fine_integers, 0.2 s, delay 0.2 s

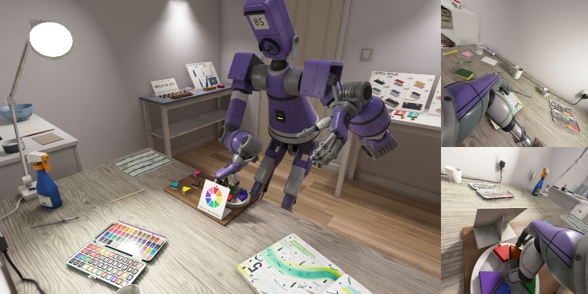R 505 40 771, 17 17 -97, 71 -70 1, 19, tips 17 23 106, 17 70 108, 6 45 63, -10 43 56. L 483 324 1057, 47 -62 -62, -69 -70 18, 96, tips 15 12 123, 21 -106 124, 4 -106 125, -13 -107 122. Base. Camera 1134 571 1342, -69 -61 -40, -66 75 -1
50512,3986,77122,-27993,-11683,-3450,1920,1698,2335,10642,1709,6990,10789,627,4520,6286,-984,4291,5587,48349,32431,105733,23217,-8420,10002,9600,1503,1198,12309,2111,-10564,12424,395,-10617,12531,-1256,-10692,12153,0,0,0

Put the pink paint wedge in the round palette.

49855,1246,79338,-27750,-12587,-2991,2665,1629,1773,10624,1614,7459,10740,627,4356,7255,-979,4090,6385,48340,32445,105732,23216,-8419,10003,9600,1501,1196,12309,2112,-10563,12425,395,-10616,12531,-1257,-10692,12153,1,3,1
